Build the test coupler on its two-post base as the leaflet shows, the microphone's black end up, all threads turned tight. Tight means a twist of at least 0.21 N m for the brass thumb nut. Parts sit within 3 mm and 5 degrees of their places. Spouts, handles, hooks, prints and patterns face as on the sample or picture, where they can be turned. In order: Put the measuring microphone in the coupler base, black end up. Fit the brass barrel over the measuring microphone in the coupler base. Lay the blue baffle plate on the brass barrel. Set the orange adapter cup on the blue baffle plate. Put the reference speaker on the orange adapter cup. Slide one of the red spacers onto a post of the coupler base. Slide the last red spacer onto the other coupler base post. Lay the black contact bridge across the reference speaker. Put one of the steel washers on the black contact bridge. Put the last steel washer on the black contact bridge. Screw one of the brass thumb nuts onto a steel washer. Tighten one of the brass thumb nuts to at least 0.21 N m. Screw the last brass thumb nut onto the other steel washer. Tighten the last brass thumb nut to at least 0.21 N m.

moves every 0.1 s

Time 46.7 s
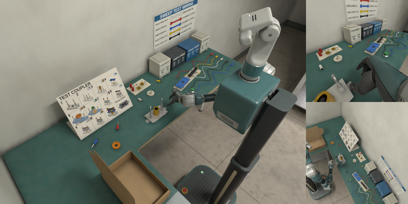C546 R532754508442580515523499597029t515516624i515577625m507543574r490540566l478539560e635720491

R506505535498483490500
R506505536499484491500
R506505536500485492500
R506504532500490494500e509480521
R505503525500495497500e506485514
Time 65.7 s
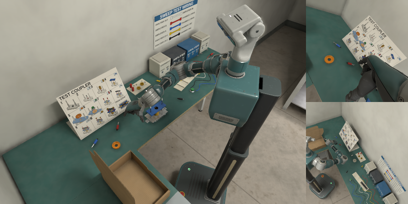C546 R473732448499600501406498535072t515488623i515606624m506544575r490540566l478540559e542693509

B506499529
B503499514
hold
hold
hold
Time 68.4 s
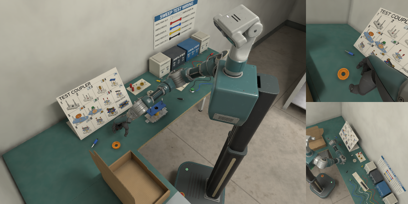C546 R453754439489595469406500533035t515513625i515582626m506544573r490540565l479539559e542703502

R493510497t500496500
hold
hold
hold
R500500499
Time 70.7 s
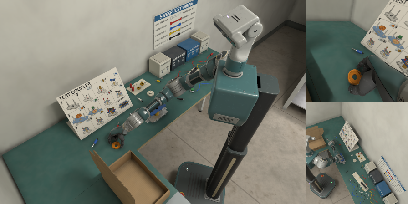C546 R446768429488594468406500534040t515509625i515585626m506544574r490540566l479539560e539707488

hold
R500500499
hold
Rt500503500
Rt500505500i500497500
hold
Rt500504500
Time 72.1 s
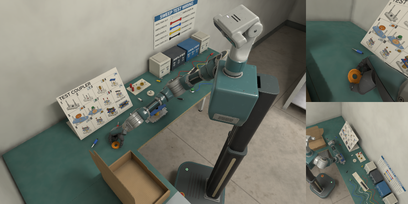C546 R446768430488594468406500534029t515517624i515577626m506544574r490540566l479539560e539707488

Rt501510498i501490498r500500497l501500497
Rm500500497r500500497
Rt501511498i501489498m500500497r500500497l501501497
Rm500500497r500500497
Rm500500497r500500497l500500498
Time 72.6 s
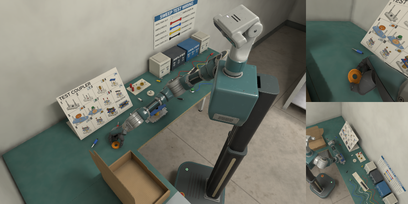C546 R446768430488594468406500534028t515517624i515576625m506544569r490540561l479540555e539707488

Rm500500497r500500497l500500498
R501498500
R503490501t500511499i501490499m500500497r500501497l500501498e498495507
R506482505
R516478515m500500497l500501498
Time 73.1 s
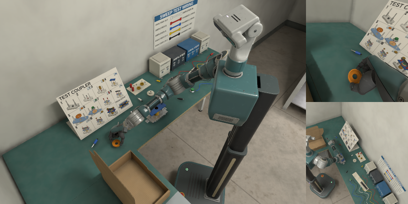C546 R448763431488594468406500534028t515518624i515577625m506544565r490541557l479541552e539706491

R526477526m500501498r499501499
R533477532
R535476533e524491544
R535476533500499499500r500501499
R534475533
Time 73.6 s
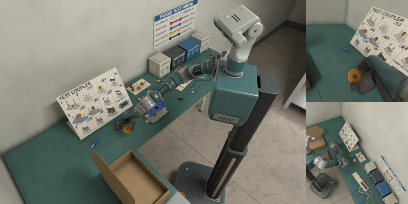C546 R465751448488594468406499533028t515518624i515577625m506545563r490542556l478542551e552703513

R535475533500499499500
R535475534500498500500
R535475534e532476537
R535476534e533473535
R535476533500499499500e536471533
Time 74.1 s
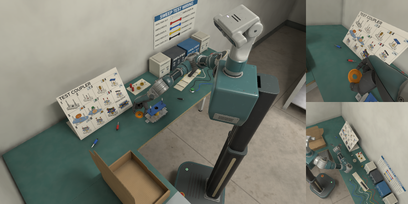C546 R484738467488594468405499532028t515518624i515577625m506545563r490542556l478542551e569692533

R535476533e539468530
R535478534
R536484535500499500500
R536497535
R533511532500499499500
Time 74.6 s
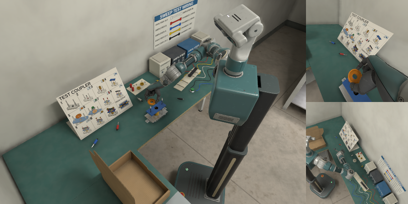C546 R502731486489594468405499530028t515518624i515577625m506545563r490542556l478542551e592675546

R524528523
R514539513
R506537505
R502527501
R501514499
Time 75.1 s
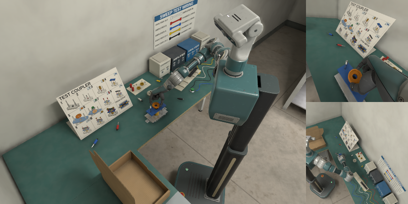C546 R508747491490594467405500530028t515518624i515577625m506545563r490542556l478542551e600675546

R501505498
hold
hold
R501501498
R502503498
R502505498
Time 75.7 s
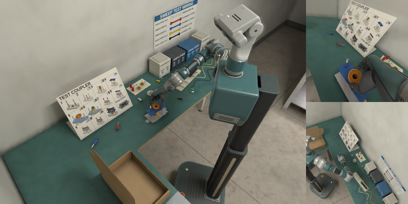C546 R508749491490594468405500530028t515518624i515577625m506545563r490542556l478542551e600676545

R501505498
R501505498
R501504498
R500502499
R500500499
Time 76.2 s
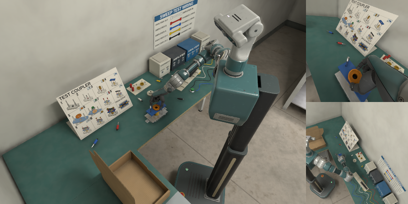C546 R508751491490594467405500530028t515518624i515577625m506545563r490542556l478542551e600677545

hold
hold
Rt500506499i500495499
Rt500499500i500499500
Ri500501500
Rt500498500i500501500
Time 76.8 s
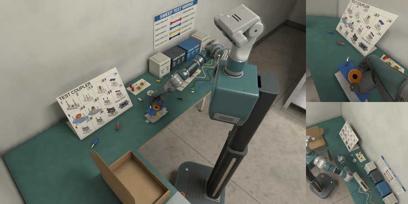C546 R508751491490594467405500530030t515516624i515578625m506545563r490542556l478542551e600677545

Rt500498500i500502500
Rt500497500i500503500
Rt500494500i500506500m500499504r500500503l500499501
Rm500498507r500499504l500498505
Rm500498507r500497504l500499504
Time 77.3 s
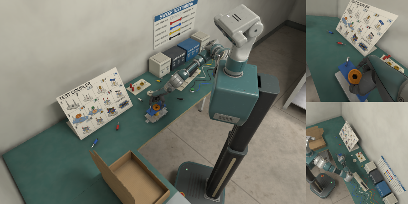C546 R508751491490594468405500530038t514510624i515584625m506543567r490542559l478540553e600677545

Rm500500506r500499505
Rm500501504r500499505l501500502
Rm500501503r500500504
Rl500500502
Rr500500502l500500502
Rr500500501
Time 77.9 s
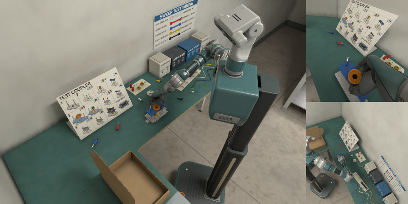C546 R508751491490594468405500530040t515509624i515585625m506544574r490540565l478540558e600677545

R501498500
R501494501l501500501
R502490502
R502489502l500499501
R502492502
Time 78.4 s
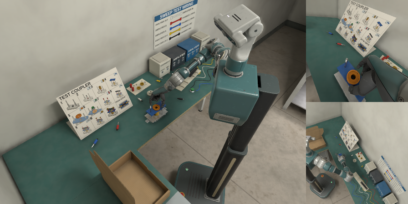C546 R509748492490594468405500530040t515509624i515585625m506544574r490540566l479539559e601675545

R501496501
hold
hold
hold
hold
Re505506497
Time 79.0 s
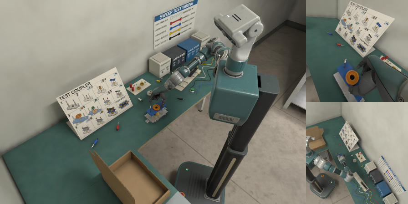C546 R509747493490594468405500530040t515509624i515585625m506544574r490540566l478539560e601674546

Re510512495
R501500498e512515493
R500499498e513517491
Re514519490
Re514521488
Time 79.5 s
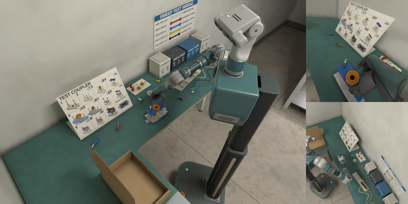C546 R509747492490594468405500530040t515509624i515585625m506544574r490540566l478539560e607683542

Re514522486
Re515523484
Re515525481
Re514527478
Re513529474
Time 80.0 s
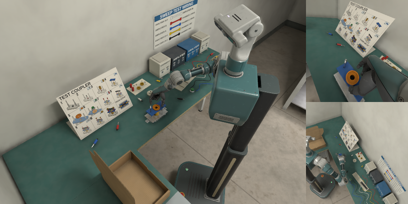C546 R509747492490594468405500530040t515509624i515585625m506544574r490540566l478539560e614696532

Re512530471
Re511531467
R500499499501499501500e508531463
Re505531460
Re502530457
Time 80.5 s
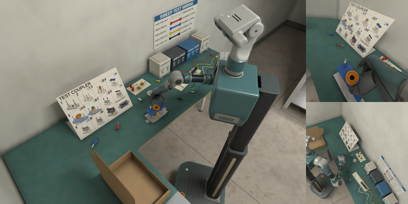C546 R509747493490594468404500529040t515509624i515585625m506544574r490540566l478539560e618713514

Re498528454
Re494526452
Re491524451
R500499499e487521451
Re483517450
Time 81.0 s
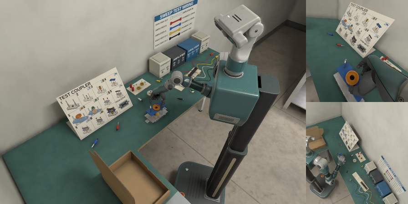C546 R509747493490594468404500529040t515509624i515585625m506544574r490540566l478539560e615726488

Re484512458
hold
hold
hold
hold
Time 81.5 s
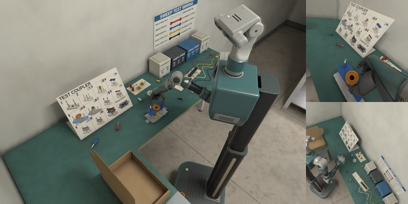C546 R509747493490594468404500529040t515509624i515585625m506544574r490540566l478539560e611729477

R501499499
R505497507499503500500e506497509
R511495518498506500500e514494517
R521496528498510500500e522493513
R530498533497513501500e527493501
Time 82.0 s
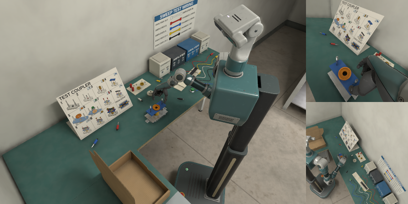C546 R515745502486593467408501539040t515509624i515585625m506544574r490540566l478539560e616727482

R538501533497516502500
R543505532497518502500
R545508531497519502500e544482488
R546509530497519502500e544479490
R546510529497519502500e543476490
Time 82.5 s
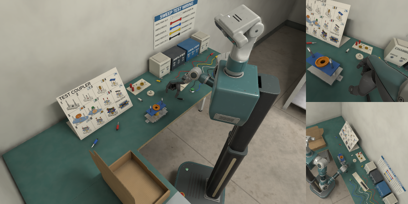C546 R537748519471590468426500567040t515509624i515585625m506544574r490540566l478539560e636720475

R545511527497519503500e537478485
R544511527498519503500e534476487
R544511526498519503500e533474490
R545510527498519504500e529474491
R546511528498519504500e520481486
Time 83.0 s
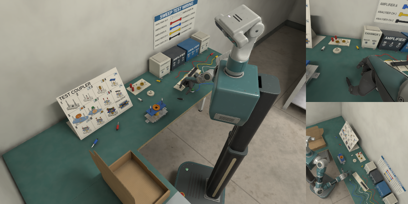C546 R561754534455586477453500588040t515509624i515585625m506544574r490540566l478539560e654707469

R546511528499519503500
R545511527499518503500
R543511526499516503500
R540510525500514503500
R533508521500509502500
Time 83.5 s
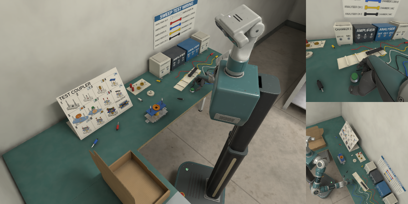C546 R584759549445583490481499598040t515509624i515585625m506544574r490540566l478539560e659702462

R523505515500504500500
R512503508
R503501502500501500500
hold
hold
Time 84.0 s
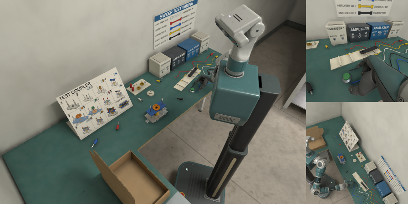C546 R589760552445583491483500599040t515509624i515585625m506544574r490540566l478539560e661699464

hold
hold
R497500499
hold
R497500499
R498500499
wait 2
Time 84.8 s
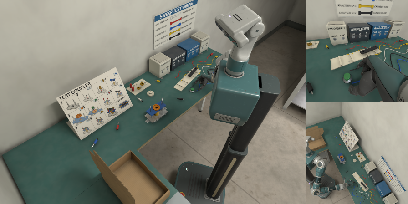C546 R588760552445583491483500599040t515509624i515585625m506544574r490540566l478539560e661700463

R491504498t500505500i500494500
R483508497501499499500t500510500i500489500
R481511497t501504500i501496500
R484512497t501513498i501488498m500500498r500500498l501501498
R488512497t500501500i500497500m500500501r500501500l501500500
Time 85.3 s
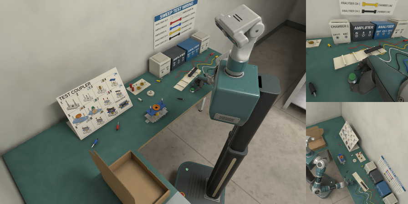C546 R582764551445583491482499598027t515518624i515575625m506544573r490540566l478539559e656705463

R492511498t500502500m500500501r500500501
R495507499t501507499i501493499m499500500r500500499l500500499
Rt500501500i500501500m499500500r500500501l500500501
hold
Rt499496501m500500501r500500501l500500501
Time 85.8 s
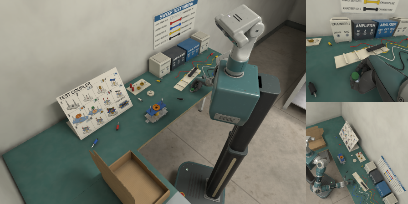C546 R580768551445583491482499598021t515522624i515572625m506543574r490540566l479539560e654707463

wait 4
R500499500
hold
hold
hold
Rt500507500i500496500
hold
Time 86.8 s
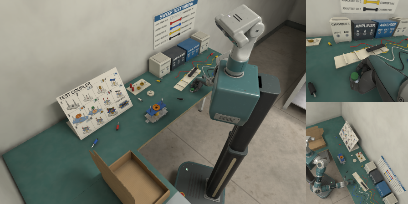C546 R580767551445583491482499598022t515521625i515573625m506543574r490540566l479539560e654707464

Rt500506500i500496500
Rt500505500i500496500
Rt500505500i500496500
Rt500505500i500495500
Rt500502500i500495500
